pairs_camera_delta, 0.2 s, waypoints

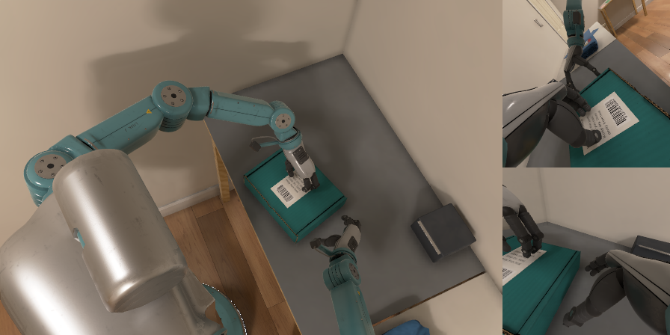R 223 175 1252, -33 -6 94, 81 -52 25, 90, tips 15 -5 124, 21 100 126, 4 99 126. L 134 36 1277, 2 45 89, -68 -65 34, 41, tips 15 -19 124, 21 -75 125, 4 -75 125. Base. Camera 1254, 0 -43 -90

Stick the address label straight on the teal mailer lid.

R: position x=+0 y=+0 z=+0 grip=-1 thumb thumb_x=+0 thumb_y=+0 thumb_z=+1 index index_x=+0 index_y=+0 index_z=+0 middle middle_x=+0 middle_y=+0 middle_z=+0 | L: position x=+10 y=-8 z=+3 rotation rx=+0.0 ry=-0.5 rz=-0.9 grip=+1 thumb thumb_x=+0 thumb_y=+0 thumb_z=+0 index index_x=+0 index_y=+0 index_z=+1 middle middle_x=+0 middle_y=-1 middle_z=+0 | base forward=+0 left=+0 turn_left=+0.0
